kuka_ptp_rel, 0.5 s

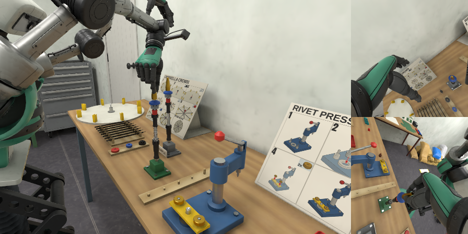R joints 143 0 -134 68 -37 116 -7, 478 -84 317, 0 -2 -100, -65 -76 1, 3, tips 16 34 124, 16 57 126, 7 45 62, -10 43 56, -22 41 51. L joints 113 12 -31 58 37 -115 21, 599 157 534, 0 0 -100, -100 0 0, 96, tips 15 12 123, 21 -106 124, 4 -106 125, -13 -107 122, -28 -104 102. Torso joints 210. Base. Camera 211 -779 468, 42 85 -32, 90 -45 -1

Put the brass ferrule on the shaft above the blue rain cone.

R: PTP_REL {A1 3.40, A2 5.28, A3 7.78, A4 14.46, A5 -18.27, A6 -7.03, A7 -22.16}
R: GRIP(8.6)
R: SET_thumb({thumb_x -3.3, thumb_y -14.9, thumb_z 2.8})
R: SET_index({index_x -1.3, index_y 12.1, index_z 2.5})
L: PTP_REL {A1 0.08, A2 0.01, A3 0.02, A4 0.02, A5 0.01, A6 -0.06, A7 0.00}
